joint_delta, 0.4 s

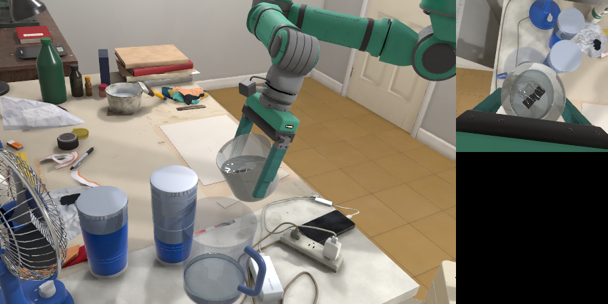R joints 5 94 -85 119 -99 88 -109, 427 422 279, 20 18 -96, 68 -73 0, 108. Camera 287 1130 775, 21 -83 -52, -95 -30 8

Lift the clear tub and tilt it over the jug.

R462499495477509504509491
